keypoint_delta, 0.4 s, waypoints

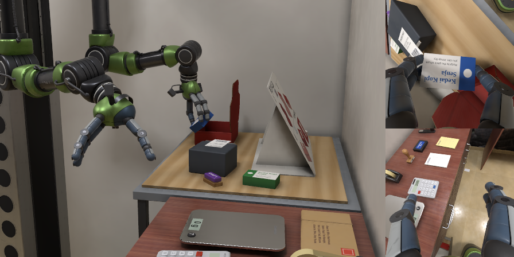R -161 271 901, 9 64 -76, -99 0 -12, 126, tips 0 -75 146, 12 74 147, -12 74 147. L 19 345 1556, 24 89 -38, -31 44 84, 89, tips 0 52 145, 12 -53 147, -12 -54 146. Base. Camera 468, 0 23 97, 100 0 0

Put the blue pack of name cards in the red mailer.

R500500500 L482497528515484439584470553t500483499i500515500m500512500 B500500500
